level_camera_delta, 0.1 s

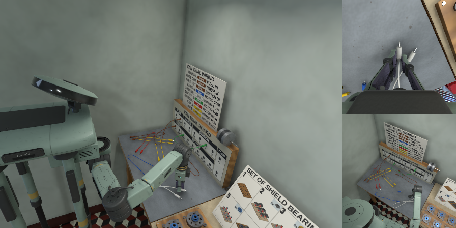R 101 833 751, 3 100 0, -21 1 -98, 11. Base. Camera 867, 3 46 89, 100 -7 0

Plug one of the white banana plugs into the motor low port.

R502458514500495500489
